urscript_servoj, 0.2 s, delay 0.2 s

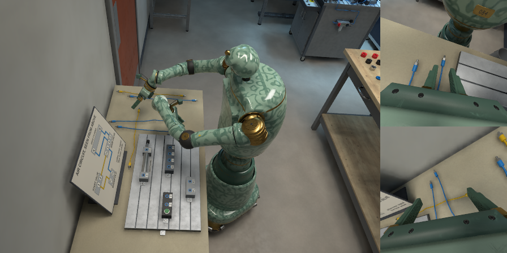R joints 60 39 -50 102 67 -92 -88, 618 -208 130, 59 10 -80, -21 -94 -28, 110. L joints 72 -7 -76 64 145 -134 124, 357 -82 77, -62 0 -78, -1 100 1, 28. Torso joints 295. Base. Camera 513 1058 1324, -12 -66 -74, -99 9 8
servoj([1.0464, 0.6763, -0.8751, 1.7727, 1.1758, -1.6071, -1.5324]) # right
rq_move(0) # right
servoj([1.2622, -0.1249, -1.3334, 1.1232, 2.5341, -2.3415, 2.1679]) # left
rq_move(191) # left
set_torso([0.295])
set_base([0.000, 0.000, 0.0000])

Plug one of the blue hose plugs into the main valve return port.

servoj([1.0442, 0.6792, -0.8735, 1.7734, 1.1762, -1.6025, -1.5340]) # right
servoj([1.2477, -0.1351, -1.3385, 1.0821, 2.5617, -2.3512, 2.1487]) # left
set_base([0.000, 0.000, 0.0001])
